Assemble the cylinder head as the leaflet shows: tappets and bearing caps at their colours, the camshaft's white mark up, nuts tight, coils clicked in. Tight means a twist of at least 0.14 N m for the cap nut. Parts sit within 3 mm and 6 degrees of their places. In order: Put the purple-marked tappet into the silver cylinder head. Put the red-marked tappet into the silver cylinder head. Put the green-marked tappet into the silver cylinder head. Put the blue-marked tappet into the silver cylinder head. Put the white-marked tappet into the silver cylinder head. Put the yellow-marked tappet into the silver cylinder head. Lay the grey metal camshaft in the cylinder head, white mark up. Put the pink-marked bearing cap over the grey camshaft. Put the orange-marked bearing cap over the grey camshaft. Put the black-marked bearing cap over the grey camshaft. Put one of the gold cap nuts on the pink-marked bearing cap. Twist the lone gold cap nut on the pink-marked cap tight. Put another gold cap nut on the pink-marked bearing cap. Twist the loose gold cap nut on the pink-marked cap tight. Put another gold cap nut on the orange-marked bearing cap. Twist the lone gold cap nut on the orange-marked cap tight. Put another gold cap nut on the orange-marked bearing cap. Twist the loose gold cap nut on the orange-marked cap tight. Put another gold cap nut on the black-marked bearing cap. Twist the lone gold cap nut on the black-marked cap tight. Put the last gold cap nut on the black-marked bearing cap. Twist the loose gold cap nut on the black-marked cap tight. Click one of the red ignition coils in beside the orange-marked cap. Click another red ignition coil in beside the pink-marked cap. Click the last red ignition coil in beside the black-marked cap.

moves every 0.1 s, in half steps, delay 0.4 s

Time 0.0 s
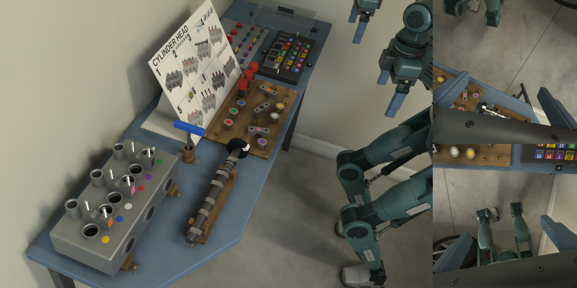C546 R615666531500600499511501599110e637622603 L611657443501600500488500401110e662606389

hold
B500501499
B501503495
B501507490
B502511485
B503514480
B504517475
B504520470
B505523466
B506526463
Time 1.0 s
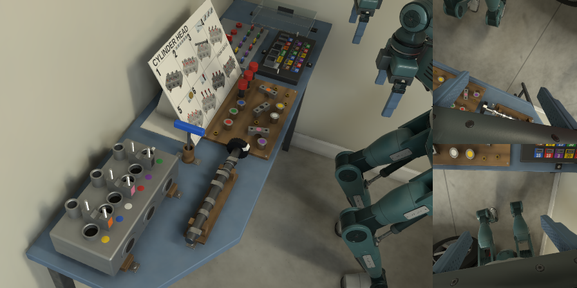C546 R615666531500600499514501599110e639622602 L608657443501600500485500401110e658606387

B507529458
B507531455
B507533452
B508535449
B509536447
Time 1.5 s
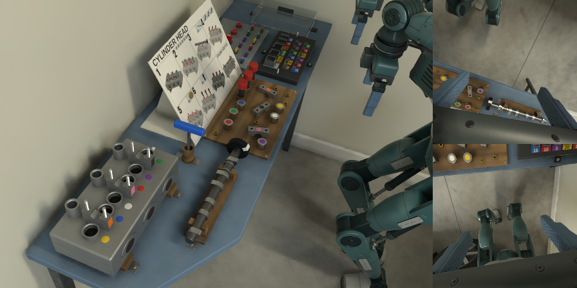C546 R615666530500600499525501597110e647622597 L598657443501600500474500403110e641606382

B509537445
B509538444
B509539443
B510539443
B510539442
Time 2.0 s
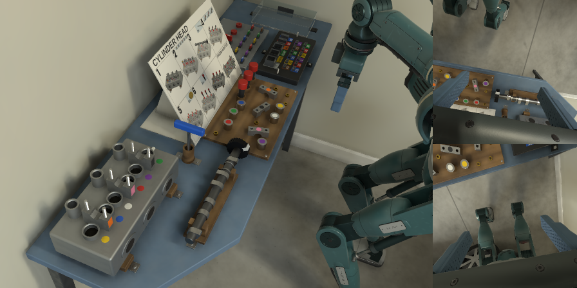C546 R614666527500600499542501591110e658622588 L582657445501600500457500410110e614606377

B510539442
B509539443
B509538445
B508536447
B508534449
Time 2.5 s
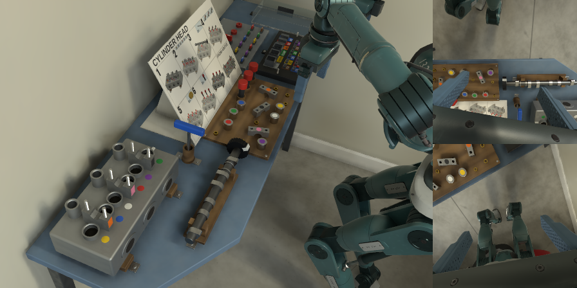C546 R613666524500600499560501580110e669622575 L564657451501600499439500421110e581606378

B508533452
B508531455
B506529459
B506526462
B505524465
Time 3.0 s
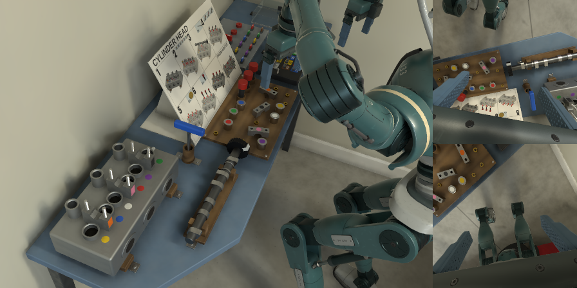C546 R612666522500600499575501566110e677622560 L549658460501600499424500435110e550606385

B504520470
B503517475
B503514479
B503511484
B502508489
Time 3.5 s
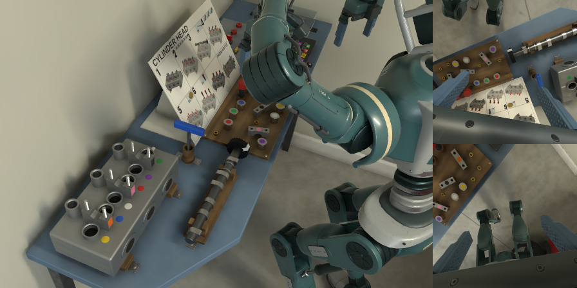C546 R610666520499600499584501554110e680622548 L539657468501600499415500447110e529606394

B501504494
hold
hold
hold
hold
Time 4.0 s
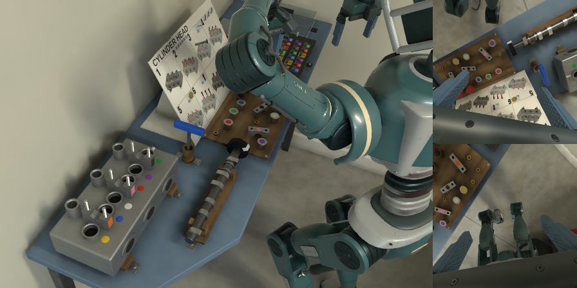C546 R609666520499600499588501548110e681622543 L534658473501600499412500453110e519606400

hold
R500492500e500492500 L500492500e500492500
R500480500e500480500 L500480500e500480500
R500464500e500466500 L500464500e500466500
R500454500e500458500 L500454500e502458501
R500446500e499454497 L500446500e502454501
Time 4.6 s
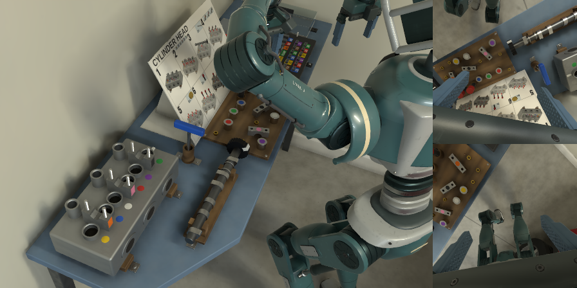C546 R609666520499600500588501547110e681622542 L534657473501600499411500453110e519606400

R500452500e501456498 L500452500e502456501
R500458500e500458500 L500458500e500458500
R500462500e500460500 L500462500e500458500
R500462500e500460500 L500462500e498460499
R500460500e500460500 L500460500e500460500
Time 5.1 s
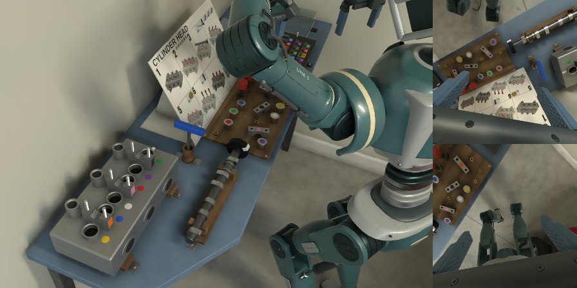C546 R609656520499600500588501547110e681613542 L534647473501600499411500453110e519597400

R500460500e500460500 L500460500e500460500
R500460500e500460500 L500460500e500460500
R500462500e500460500 L500462500e500460500
R500464500e500460500 L500464500e498460499
R500474500e501466503 L500474500e496466499
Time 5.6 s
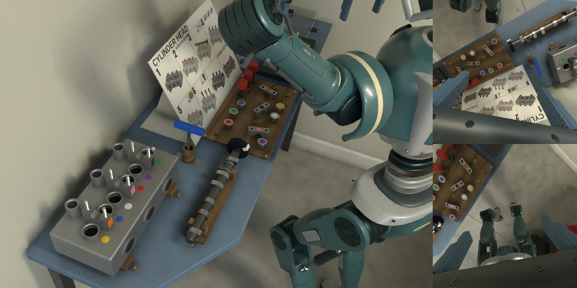C546 R609645520499600500588501547110e681602542 L534636473501600499411500454110e519586400

Le496482499
hold
L500500500
hold
hold
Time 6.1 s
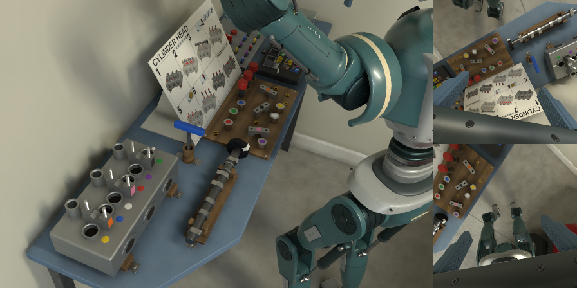C546 R609635520499600500588501547110e681592542 L534627473501600499411500453110e519576400

hold
L502500501501498498500
L503502503504494495500
L508504507508488488500e498506489
L514504509510480482500e499508485
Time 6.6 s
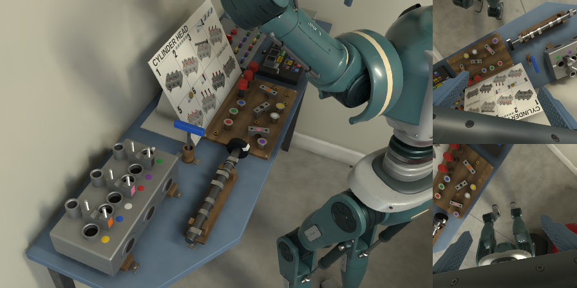C546 R609635520499600499588501547110e681591542 L534627473501600499411500454110e519575400

L519504513513474475500e496512480
L521502520517466468500e494520475
L523498525519460462500e493524470
L526492530520454454500e492530468
L525484538521448446500e491534465
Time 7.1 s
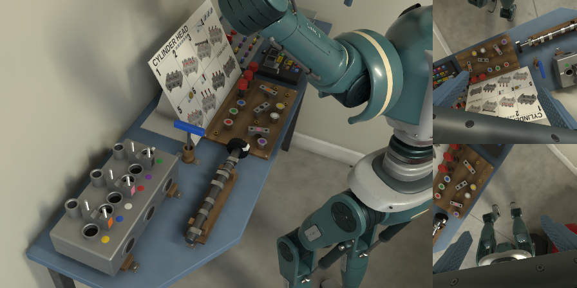C546 R609635520499600500588501547110e681591542 L537627475510599506418512444110e518577398

L523474544520442435500e489540464
L515464549519436426500e487546464
L505454553515434419500e486552466
L492446554512432409500e485556470
L475442555506432401500e483562475
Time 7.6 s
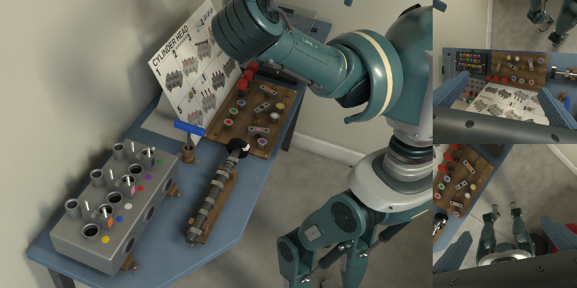C546 R609635520499600499588501547110e681591542 L543625483541584534461550423110e516583390

L458444555503434391500e483564482
L439452553498438383500e481568487
L426468551492442377500e480568495
L415490549487446371500e480566504
L414518549482450367500e479566512
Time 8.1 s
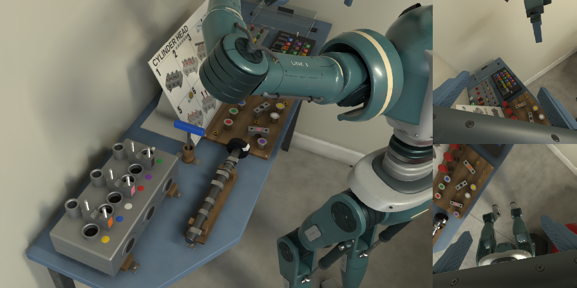C546 R609635520499600500588501547110e681591542 L541612498557535574557549434110e512597382

L419548546476454367500e478566520
L432578544469458367500
L452604543466462372500
L476630538459464378500e477552543
L503646528452466386500e479544548
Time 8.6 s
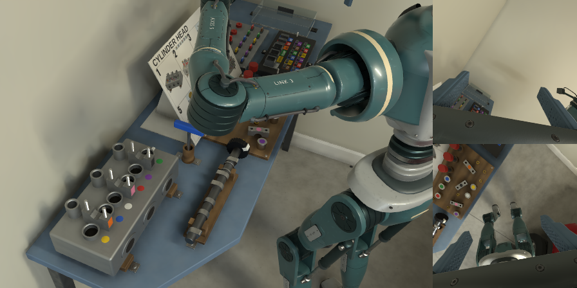C546 R609635520499600500588501547110e681591542 L520610511524494597582447477110e507615382

L531654515447468395500e482532553
L553654499443468407500e484524554
L565650482437468417500e485516556
L574642464433468431500e487516557
L577628448432470445500e489510557
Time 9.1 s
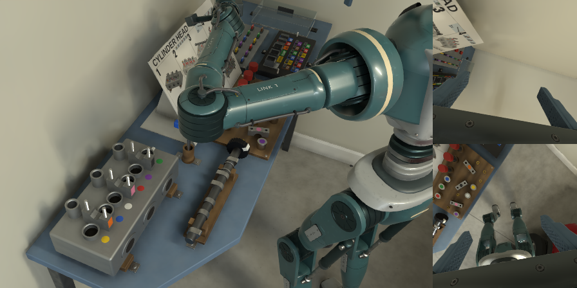C546 R609635520500600500588501547110e681591542 L514642520495524597486404523110e502630392

L573612434435472456500e492500554
L565592423436472470500e493496551
L556574418439474479500e495496547
L542558419443478487500e496494543
L531544422449482493500e498490537
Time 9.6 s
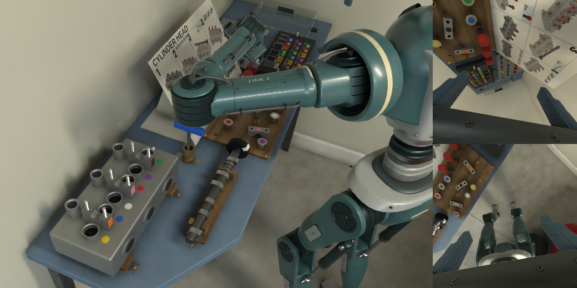C546 R609635520499600500588501547110e681591542 L533679511502575566425458551110e498634406

L522530429456484500500e497488533
L515522438463486502500e499492527
L509514450471490505500e499490523
L505508461477494505500
L502504475486496504500
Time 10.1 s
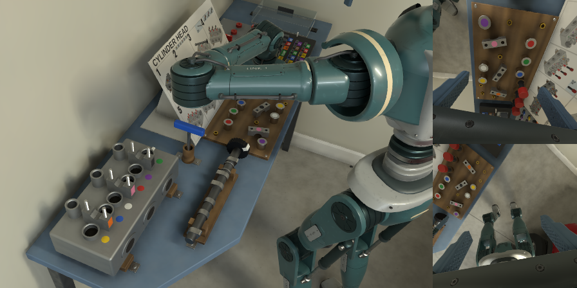C546 R609635520499600500588501547110e681591542 L545695490504598521411494545110e497633418

L501502490493498502500
L501502496
L500500500
hold
hold
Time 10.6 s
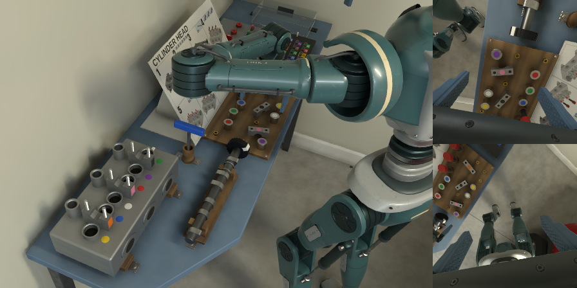C546 R609635520499600499588501547110e681591542 L546698479500600500408500538110e497631423

L503516497500500500460
L506536494500500500460
L512560489501500498460
L516576484501500498460
L517582482500500500460e505532510
L515580486502500501462e506530513
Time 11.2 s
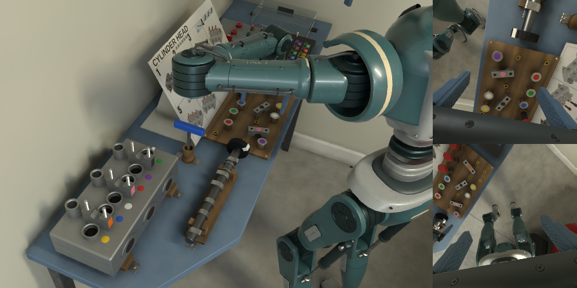C546 R609635520499600500588501547110e681591542 L547700478500600500408500538102e497631424

L510562491
L506542496
L502520501
L500506500
hold
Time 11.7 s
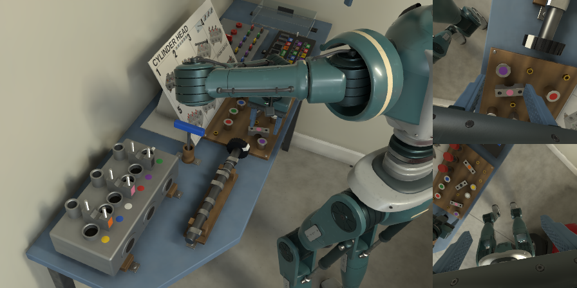C546 R609635520499600500588501547110e681591542 L551720475500600500408500538057e498639426

hold
L499512497498500499500
L499524497
L499530497
L501530498
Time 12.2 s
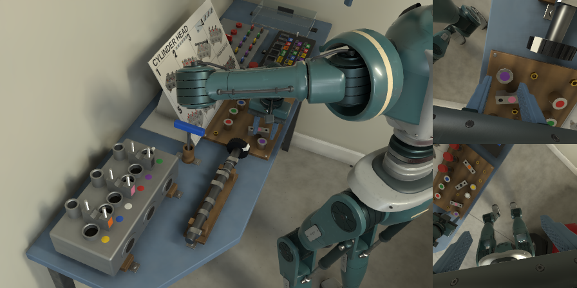C546 R609635520499600499588501547110e681591542 L551723474500600501408500538042e499642427

L501526498
L500522500
L500514500
hold
hold
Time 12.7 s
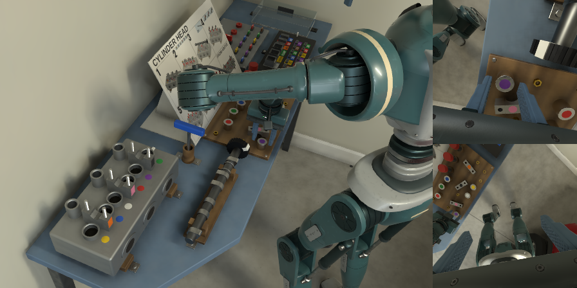C546 R609635520499600500588501547110e681591542 L551730473501600500408501538042e499645427

L499498502500500500460
L499498502500500500460
L500500500500500500464
hold
hold
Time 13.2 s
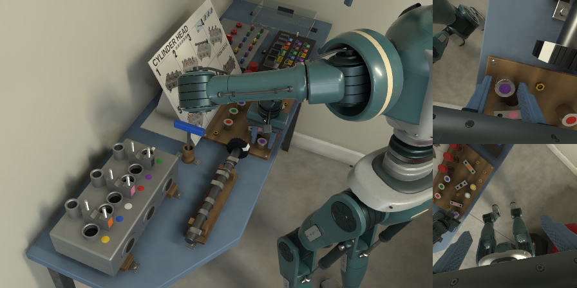C546 R609635520499600500588501547110e681591542 L551732473501600500408501538041e500646428

hold
L500484500
L498464499
L491440497
L482426490
L463420479
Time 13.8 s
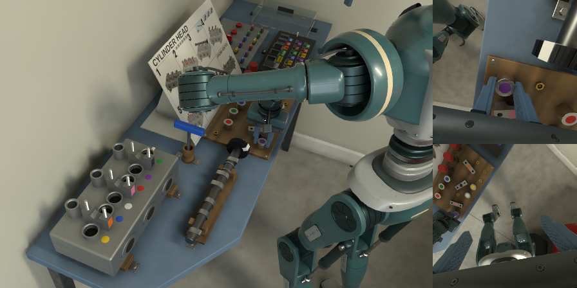C546 R609635520499600500588501547110e681591542 L551732474501600500408501538028e500646428

L443424468
L426434458
L419446453
L415452452
L413452451
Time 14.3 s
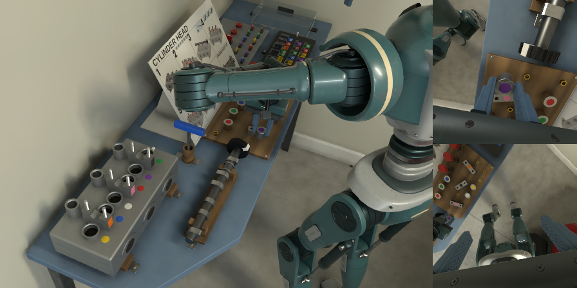C546 R609635520499600499588501547110e681591542 L547716471501600500408501538028e498638419

L413452451
L413454451
L411458451e537494430
L411462451e535500442
L409468450e531502453
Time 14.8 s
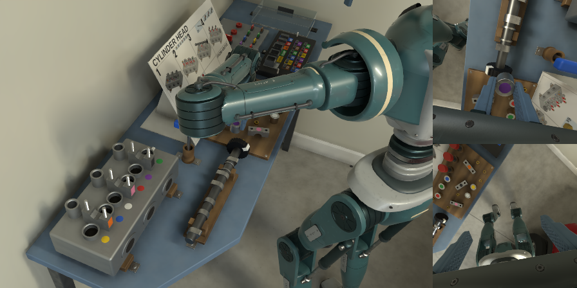C546 R609635520499600499588501547110e681591542 L526701459501600500408501538028e502628390

L406472447e526500462
L406480447499500502500e520500473
L404486446e515500482
L404492446e508500490
L406496447e503500497
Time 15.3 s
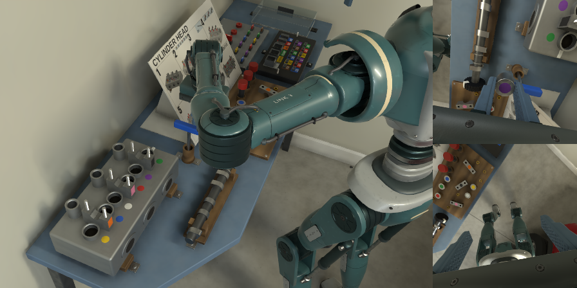C546 R609635520499600499588501547110e681591542 L502691447502600500408501538028e512626373

L413502451e497500503
L424506457e494500506
L443508468e493500508
L462506481e494500506
L482502492e497500503
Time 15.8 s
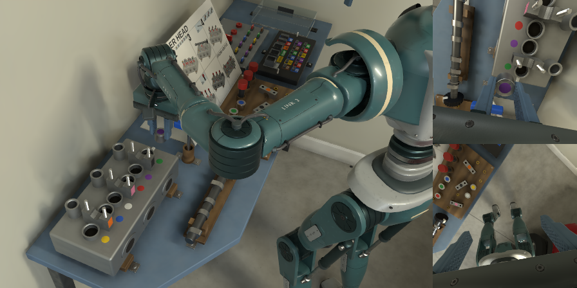C546 R609635520499600500588501547110e681591542 L477687432502600500408501538028e516626369

Le500500500
L500500500
hold
L500504500
L501516503
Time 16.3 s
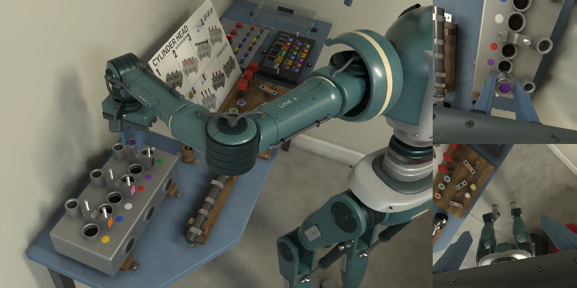C546 R609635520499600499588501547110e681591542 L463688425501600500408501538028e514626370

L503532503
L503552503498500499500
L501566503
L499562502
L500550500
L500536500
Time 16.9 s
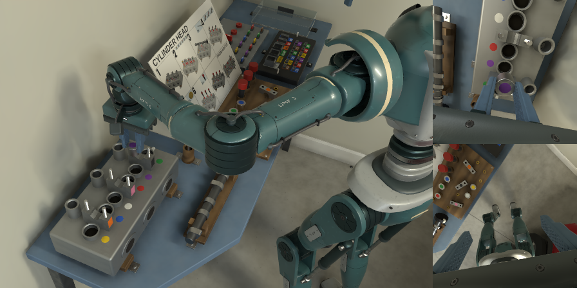C546 R609635520499600500588501547110e681591542 L464692425501600500408501538028e514626371

L500526500
L500522500
L501520498
L501514498
hold
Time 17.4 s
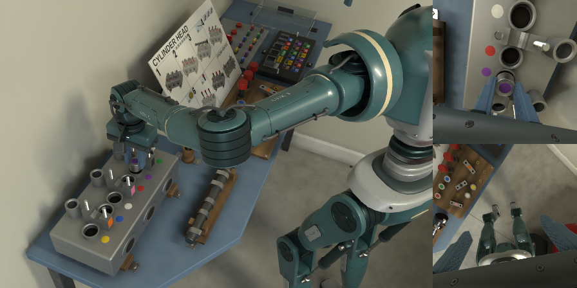C546 R609635520499600500588501547110e681591542 L464706425501600499408502538028e511626374

hold
hold
L500502500500500500513
hold
hold
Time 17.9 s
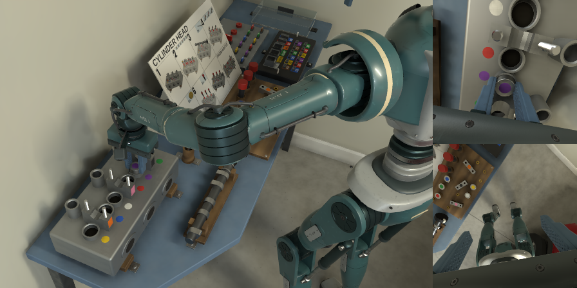C546 R609635520499600499588501547110e681591542 L464710425501600500408501538028e511626375

hold
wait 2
L500482500
L500462500
L500438500
L502418501e510502482
